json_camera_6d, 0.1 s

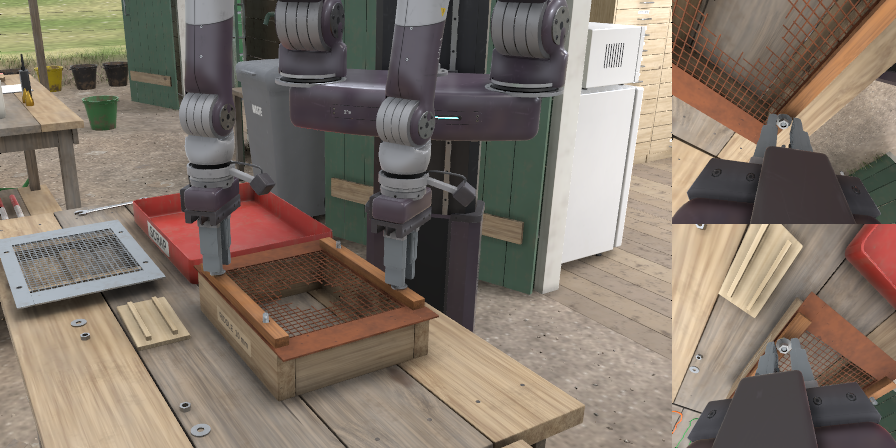R -182 55 1084, 0 94 33, 25 -32 91, 21. L 93 71 1035, 0 94 34, 52 -28 80, 21. Base. Camera 532, 0 -94 -34
{"right": {"position": [-0.182, 0.055, 1.084], "rotation": [-0.969, -0.080, 0.234, 0.247, -0.322, 0.914], "gripper": 0.021}, "left": {"position": [0.093, 0.071, 1.035], "rotation": [-0.852, -0.179, 0.491, 0.523, -0.284, 0.804], "gripper": 0.021}, "base": [0.000, 0.000, 0.000]}

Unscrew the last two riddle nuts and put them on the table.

{"right": {"position": [-0.182, 0.054, 1.084], "rotation": [-0.715, -0.238, 0.657, 0.699, -0.237, 0.675], "gripper": 0.021}, "left": {"position": [0.093, 0.072, 1.035], "rotation": [-0.477, -0.293, 0.829, 0.879, -0.157, 0.450], "gripper": 0.021}, "base": [0.000, 0.000, 0.000]}
